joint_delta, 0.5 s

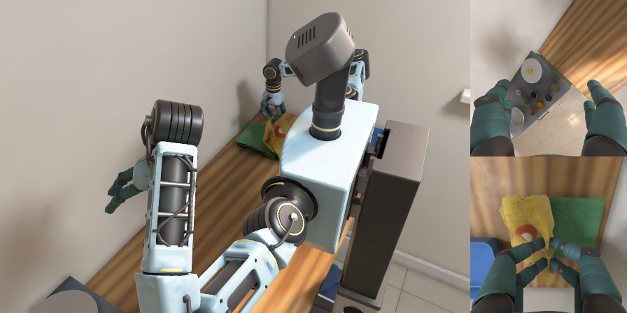R joints 85 92 -99 93 89 -76 5, 384 -537 148, 0 0 -100, 100 -7 0, 1, tips 17 -10 128, 19 7 127, -19 8 128, -19 -8 128. L joints 127 86 -66 133 116 -116 87, 298 311 492, 42 3 -91, -75 -56 -37, 112, tips 19 66 131, 19 -66 131, -19 -66 131, -19 67 131. Torso joints 743. Base. Camera -82 653 987, 37 -68 -63, -89 -45 -4

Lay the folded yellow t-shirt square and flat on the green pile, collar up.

R481455488451508532496499t501524485i500467474m500466473r500536472 Lt500500500i500500500m500501500r500500500 B500500500
